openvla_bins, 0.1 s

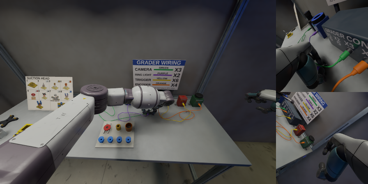R 710 81 569, 13 50 86, -45 -74 50, 17, tips 24 32 133, 25 84 135, 9 55 93. L 87 190 797, -1 81 59, 96 17 -21, 0, tips 24 -41 132, 27 -69 134, 9 -54 86. Base. Camera 1494, 0 -82 -57

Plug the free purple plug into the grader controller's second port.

128 128 128 128 128 128 37 128 128 128 128 128 128 128 128 128 126 131 124 128 128 128 0 128 127 128 128 128 128 128 128 127 128 128 128
